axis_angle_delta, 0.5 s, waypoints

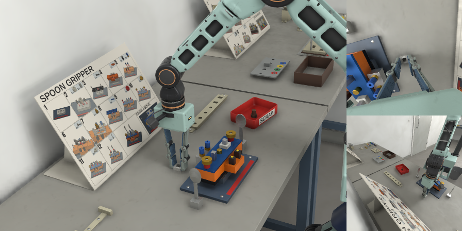R 543 59 25, 0 0 -100, 98 -17 0, 23. Base. Camera 122 1139 814, 32 -82 -48, -94 -32 -8

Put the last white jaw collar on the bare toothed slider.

position: -2.5 0.8 9.7; rotation: 0.22 0.15 -0.96 1.1; gripper: 1.6
base: 0.0 0.0 0.0
